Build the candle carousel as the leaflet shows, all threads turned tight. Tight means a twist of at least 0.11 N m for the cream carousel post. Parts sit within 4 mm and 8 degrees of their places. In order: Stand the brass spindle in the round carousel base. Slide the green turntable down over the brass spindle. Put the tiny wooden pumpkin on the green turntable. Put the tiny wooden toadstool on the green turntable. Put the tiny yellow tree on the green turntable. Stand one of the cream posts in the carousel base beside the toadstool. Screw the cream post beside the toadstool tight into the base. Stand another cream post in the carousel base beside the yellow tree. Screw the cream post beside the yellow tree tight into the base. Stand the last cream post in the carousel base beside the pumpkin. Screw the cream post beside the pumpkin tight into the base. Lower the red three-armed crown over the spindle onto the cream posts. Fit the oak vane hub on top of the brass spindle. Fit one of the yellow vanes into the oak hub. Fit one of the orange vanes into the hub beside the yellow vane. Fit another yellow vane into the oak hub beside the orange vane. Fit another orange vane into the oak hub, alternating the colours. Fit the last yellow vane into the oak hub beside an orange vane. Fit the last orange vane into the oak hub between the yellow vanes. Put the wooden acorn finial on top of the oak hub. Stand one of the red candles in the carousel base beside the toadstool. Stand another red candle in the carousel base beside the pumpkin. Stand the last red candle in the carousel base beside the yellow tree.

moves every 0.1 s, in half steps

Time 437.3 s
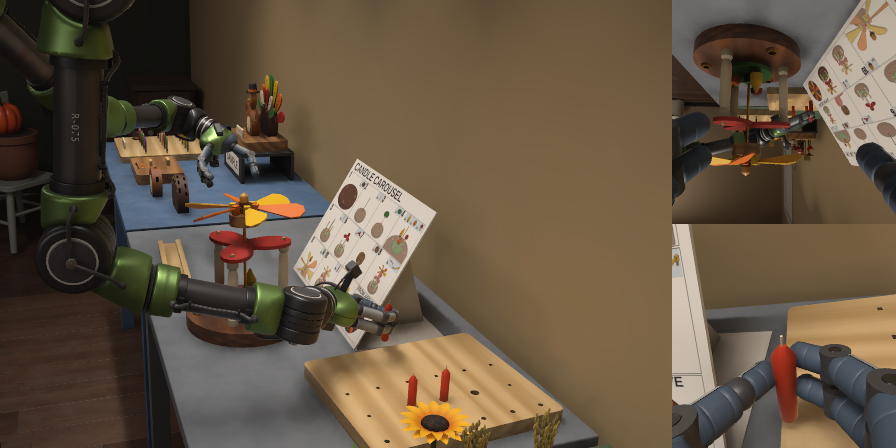C519 R525652560579536549550509414007t500488645i512512647m488513647e410603503 L444621678538551423592491539090t500554645i512447646m488447646e369574639

R433502537504454502500
R433500537504454502500
R430498539503454500500
R425496540503454500500
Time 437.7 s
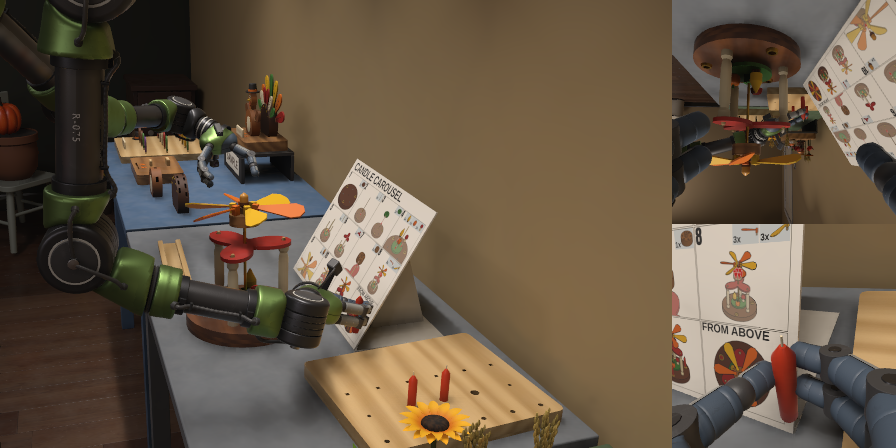C519 R512652568562536570572511431007t500488645i512512647m488513647e411603503 L444621678538551423592491539090t500554645i512447646m488447646e369574639

R421496541500454497500
R417494541501454494500t500512495i500490496m500487495
R410494543498454494500
R407494541497454492500
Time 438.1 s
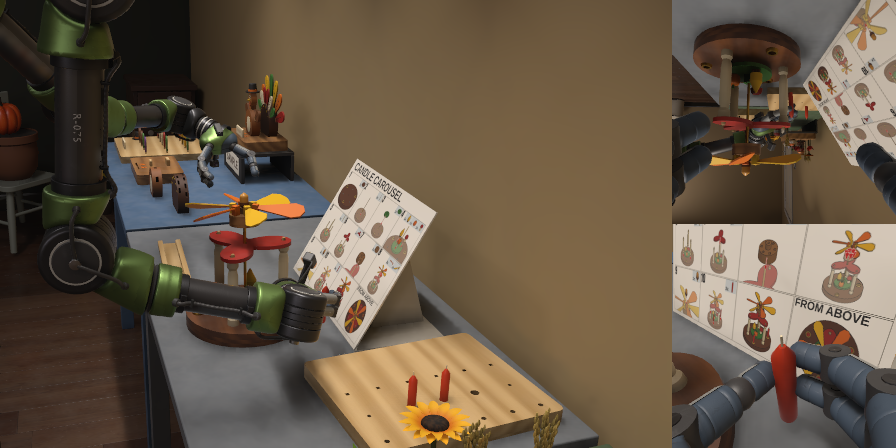C519 R497651576541534585588508454007t500488645i512512647m488513647e411603502 L444621678538551423592491539090t500554645i512447646m488447646e369574639

R406494536496456491500
R410494531498460490500
R420500524499468491500
R437502517500474493500
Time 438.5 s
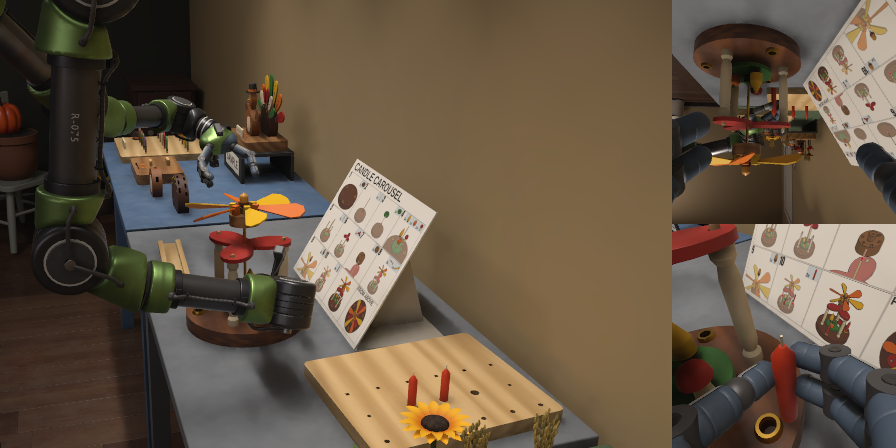C519 R481651582523534591597502475007t500488645i512512647m488513647e409603500 L444621678538551423592491539090t500554645i512447646m488447646e369574639

R460502509499484496500
hold
hold
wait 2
R500502500499500498500
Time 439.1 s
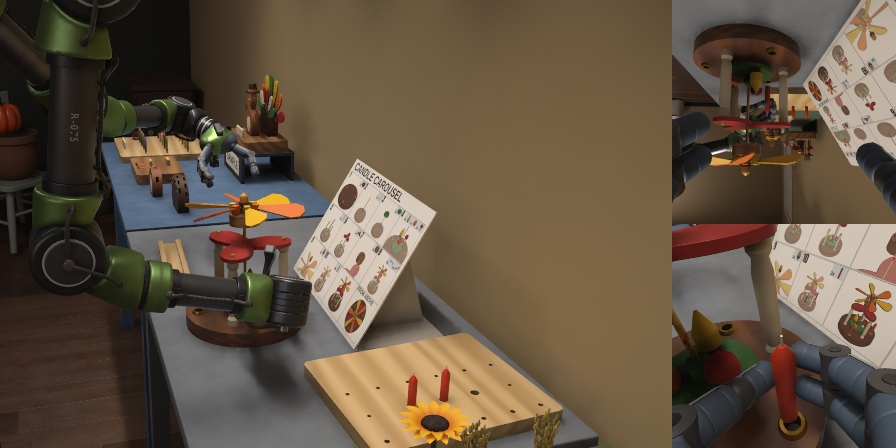C519 R477651583518534592598501480007t500488645i512512647m488513647e408603500 L444621678538551423592491539090t500554645i512447646m488447646e369574639

R501506502495500496500
R501510502492500496500
R500510500
R499512498
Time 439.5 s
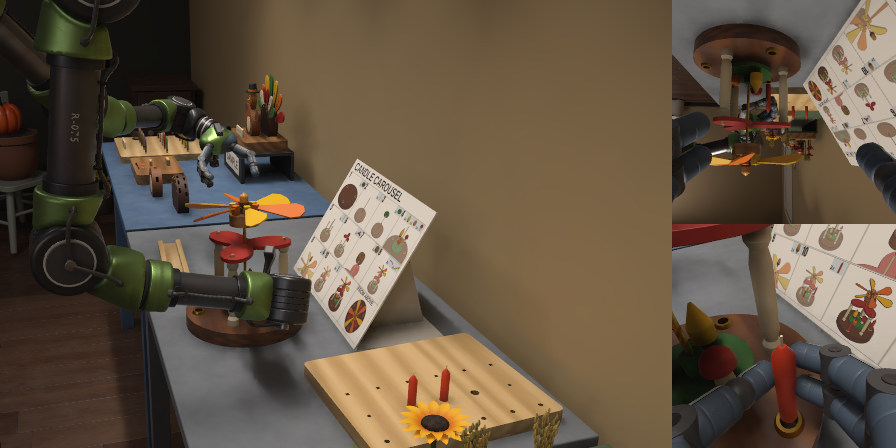C519 R477653583519537591598498480007t500488645i512512647m488513647e408603500 L444621678538551423592491539090t500554645i512447646m488447646e369574639

R499512498
R499512498
R499512498
R499514498
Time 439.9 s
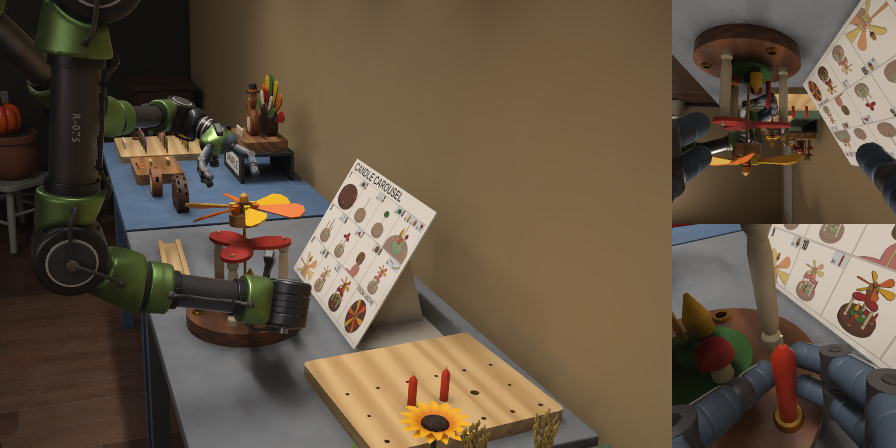C519 R477655583519537591598498480007t500488645i512512647m488513647e409603500 L444621678538551423592491539090t500554645i512447646m488447646e369574639

R499516498
R499516498
R499516498
R499516498
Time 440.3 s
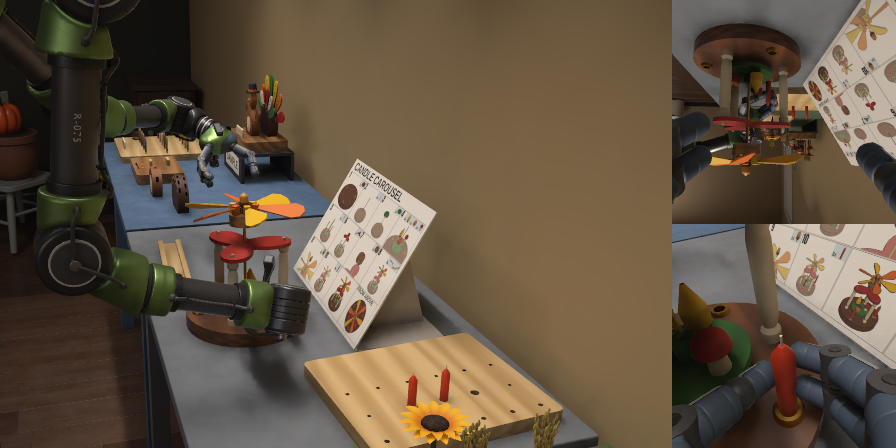C519 R477658583519537591598498480007t500488645i512511647m488513647e410603500 L444621678538551423592491539090t500554645i512447646m488447646e369574639

R499514498
R499512498
hold
hold
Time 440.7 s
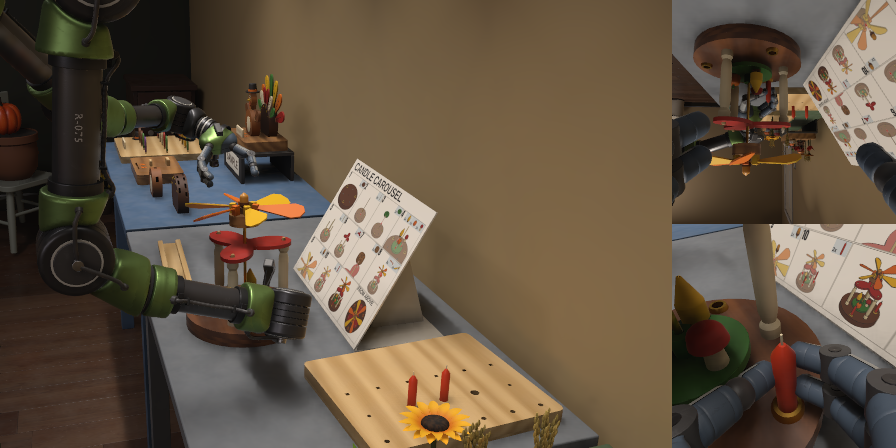C519 R477659584519537591598498480007t500488645i512511647m488513647e411603500 L444621678538551423592491539090t500554645i512447646m488447646e369574639

R499498498
hold
R499500498500500500500
hold
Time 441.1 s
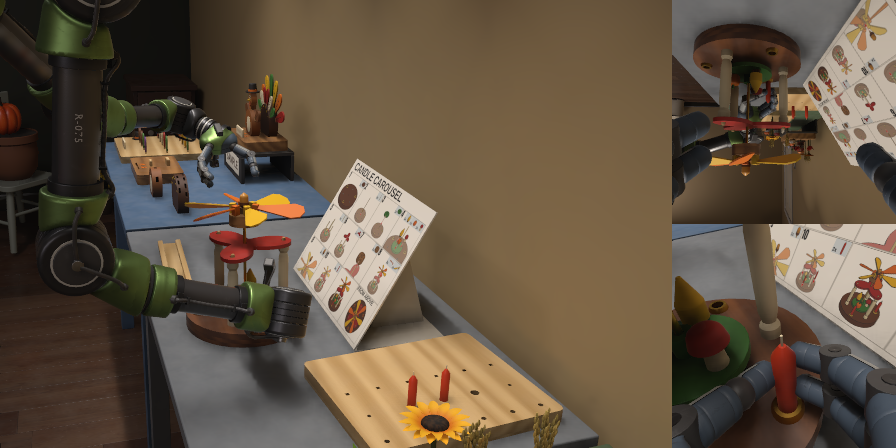C519 R477659584519537591598498480007t500488645i512511647m488513647e410603500 L445621678538551423592491539090t500554645i512447646m488447646e369574639

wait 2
Rt500506498i500495498m500493497
Rt500499500i500499500m500499500
Rt500498500i500502500m500501500
Rt500497500i500503500m500503500
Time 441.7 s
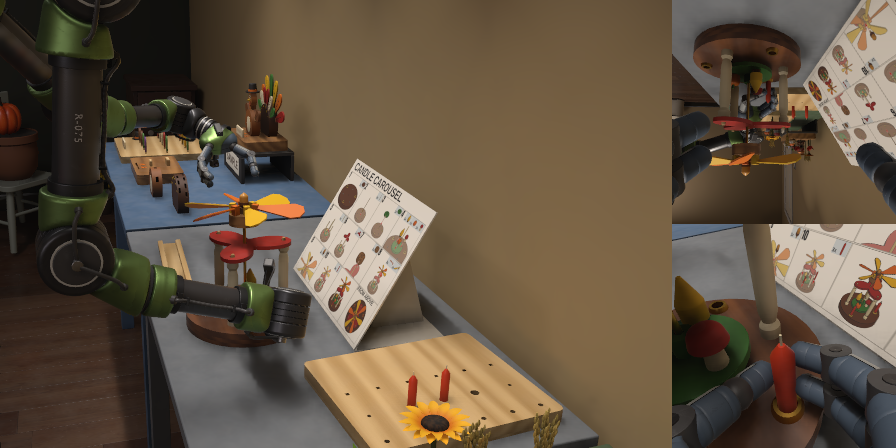C519 R477659583519537591598498480011t500485646i512513647m488514647e410603500 L444621678538551423592491539090t500554645i512447646m488447646e369574639

Rt500497500i500504500m500504500
Rt500493500i500507500m500507500
Rt500494500
Rt500496500
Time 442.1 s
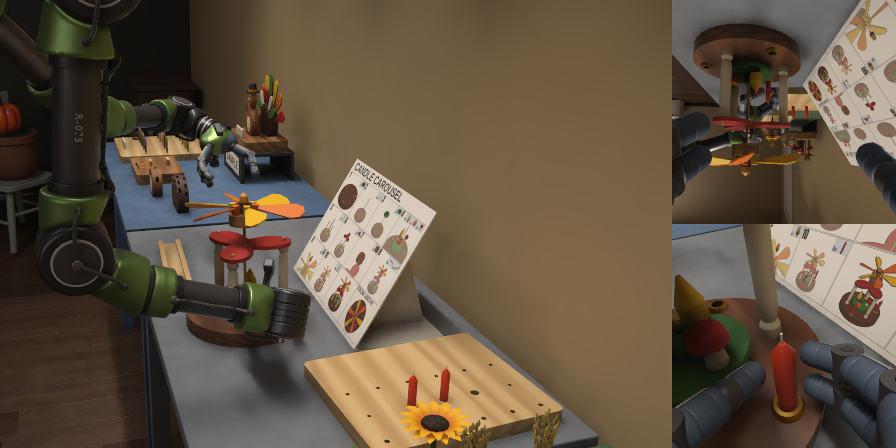C519 R477659584519537591598498480023t500479646i512519647m488520647e410603500 L444621678538551423592491539090t500554645i512447646m488447646e369574639

Rm500501499
hold
R498494490
R494486475
R493478461
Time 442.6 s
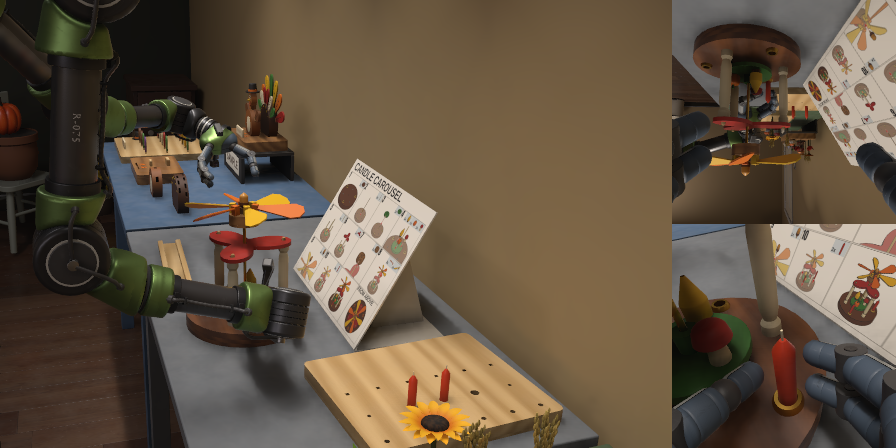C519 R477658581519537591598498480024t500479646i512520647m488520646e409603500 L445621678538551423592491539090t500554645i512447646m488447646e369574639

R491474455
R502478457500504500500t500498500i500502500m500502500
R526488464500512503500
R555500471498524504500
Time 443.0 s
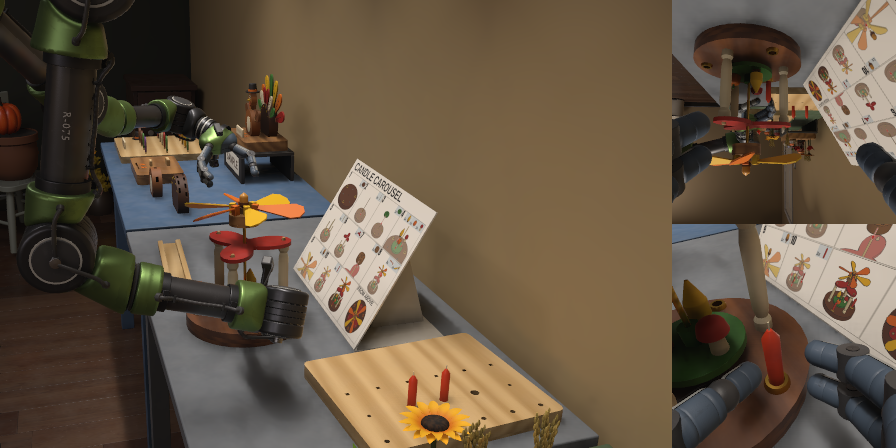C519 R479655574523537590597498476027t500477646i512522647m488522646e405602501 L444621678538551423592491539090t500554645i512447646m488447646e369574639

R582510474496534505500
R595514475496540505500
R599514475498542504500
R595514472498544504500
